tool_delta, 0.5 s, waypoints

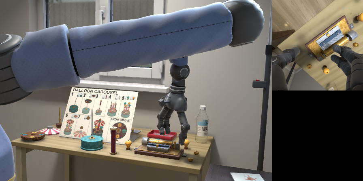R 155 347 1236, -6 99 11, -50 -12 86, 89, tips 0 -62 177, 15 50 178, -15 49 178. Camera 446, 0 14 99, 100 -2 0

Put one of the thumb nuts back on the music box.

R492486498503504454461t500521500i500478500m500478500
